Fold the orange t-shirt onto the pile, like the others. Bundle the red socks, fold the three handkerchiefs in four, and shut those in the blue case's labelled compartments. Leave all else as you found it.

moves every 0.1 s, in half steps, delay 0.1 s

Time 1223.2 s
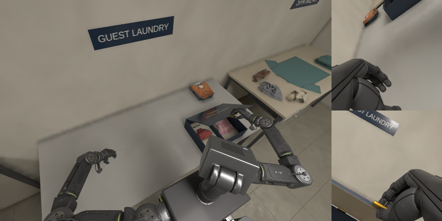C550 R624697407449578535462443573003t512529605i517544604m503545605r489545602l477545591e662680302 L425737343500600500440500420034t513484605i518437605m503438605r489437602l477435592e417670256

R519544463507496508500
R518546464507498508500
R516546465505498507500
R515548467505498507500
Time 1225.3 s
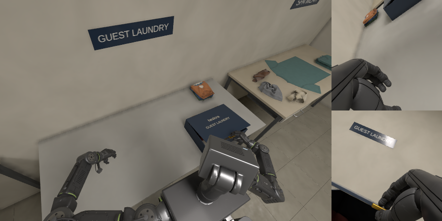C550 R633735391432559544470424557007t512526605i517543604m504548606r489549603l476545591e646709293 L425737343500600500440500420034t513484605i518437605m503438605r489437602l477435592e417670256

hold
R502504497t506514496
R503512495499498502500
R504522493501498503500r500497499e498504508
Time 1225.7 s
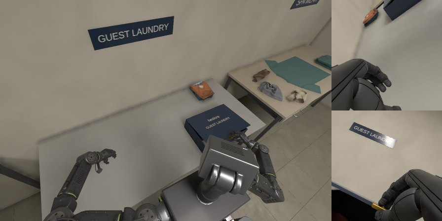C550 R633735390432559543470424557007t512526605i517543604m504548606r489549603l477545591e646709294 L425737343500600500440500420034t513484605i518437605m503438605r489437602l477435592e417670256

R505528491502498504500e497506510
R503532490502498504500e496508511
R503532490e493510512
R504530493501498503500e494510515
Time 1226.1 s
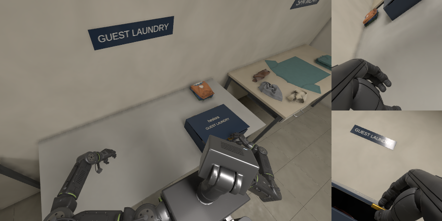C550 R633740390430556544471421554007t513526605i517543604m504548606r489549603l477545591e645711295 L425737343500600500440500420034t513484605i518437605m503438605r489437602l477435592e417670256

R503528495501498503500e494510515
R503524495501498503500e495510513
R503520495e496508511
R502516497499498502500e497504510
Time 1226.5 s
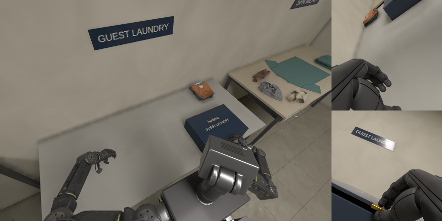C550 R633745389429554545472420552008t513525605i517543604m504549607r489550603l477546591e644713298 L425737342500600500440501420034t513484605i518437605m503438605r489437602l477435592e417670256

R502512497m500495498r501497499l499500500
R502508497
R502506497497500501500
Rm500494497
